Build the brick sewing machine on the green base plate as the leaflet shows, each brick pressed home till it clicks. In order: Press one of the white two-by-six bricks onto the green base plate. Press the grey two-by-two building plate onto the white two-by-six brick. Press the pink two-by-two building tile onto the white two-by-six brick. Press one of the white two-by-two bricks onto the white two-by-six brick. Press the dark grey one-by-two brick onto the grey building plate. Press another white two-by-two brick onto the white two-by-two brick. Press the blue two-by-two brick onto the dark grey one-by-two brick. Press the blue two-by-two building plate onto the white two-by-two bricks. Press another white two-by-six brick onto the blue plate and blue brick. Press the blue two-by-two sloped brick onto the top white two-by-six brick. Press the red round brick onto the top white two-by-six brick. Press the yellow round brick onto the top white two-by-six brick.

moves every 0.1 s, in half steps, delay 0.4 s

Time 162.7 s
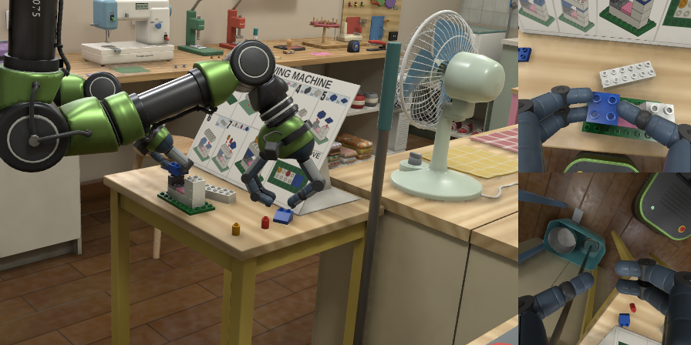C519 R516603521499600500403499524022t500480630i512519630m488519630e423569492 L467618607547573549567506426025t500521628i512479631m488478630e344567578

L497512499
L497512499
L497512499
hold
hold
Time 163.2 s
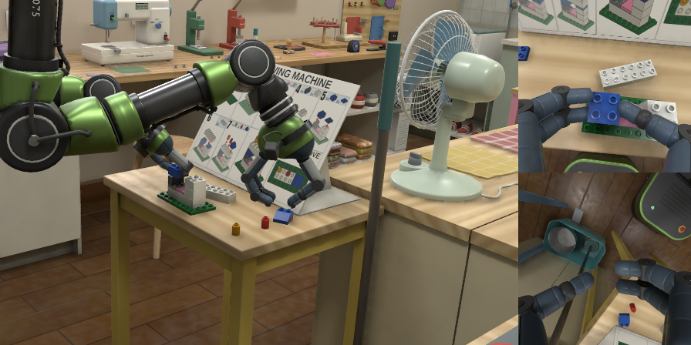C519 R516603521499600500403499524022t500480630i512519630m488519630e423569492 L467619607548573549567506426025t500521629i512480630m488479630e344567578

hold
L497508499
L497504499t500489496i500512494m500510496
L497502499t500496499i500504498m500504499
Lt500501500i500499500m500499500
L498502501t500502500i500498500m500498500
Lt500503500i500496500m500497500
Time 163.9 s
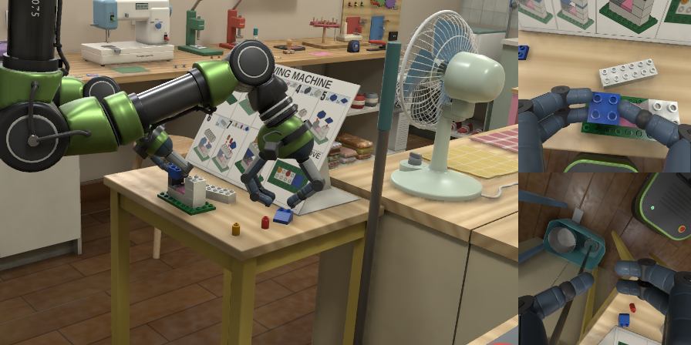C519 R516603521499600500403499524022t500480630i512519630m488519630e423569492 L467620607548573549567506426025t500521629i512480630m488479630e344567578

Lt500504500i500495500m500497500
L500498500t500505500i500495500m500496500
hold
Lt500502500
hold
